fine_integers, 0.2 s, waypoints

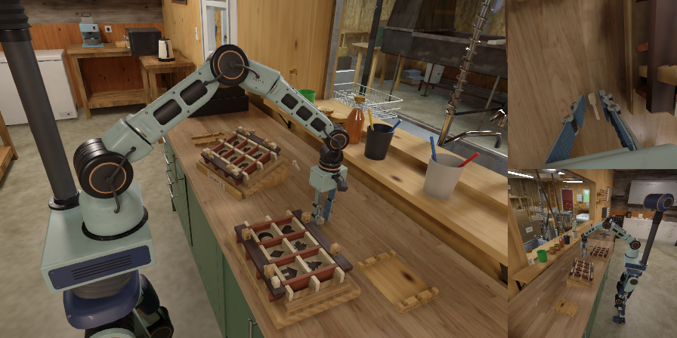R 620 -44 26, 0 0 -100, -99 -12 0, 32. Base. Camera 78 -686 650, 37 79 -49, 91 -41 2
62017,-4431,2630,-23533,20779,60,3213,0,0,0

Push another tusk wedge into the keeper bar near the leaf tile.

62016,-4431,2630,-23534,20775,50,614,0,-14,0
